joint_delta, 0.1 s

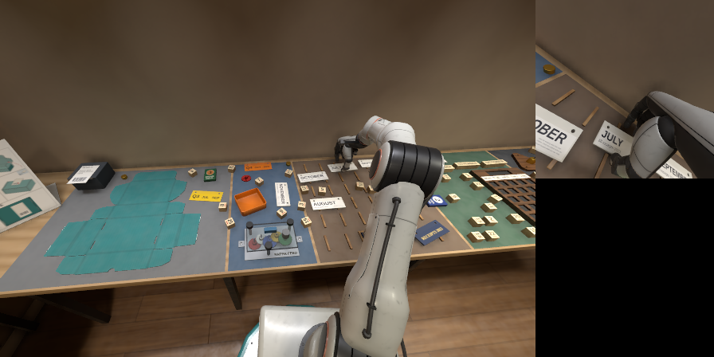R joints 19 43 70 14 44 -55, 805 -180 791, -4 0 -100, 99 14 -4, 38, tips 22 25 174, 22 107 173, 9 62 105, -14 57 93, -30 55 84. Torso joints 362. Base. Camera 24 158 1433, 72 2 -70, 3 -100 0

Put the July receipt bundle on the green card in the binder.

R490486540549454486499t499500493i500498491m500500501r500500501l500500500
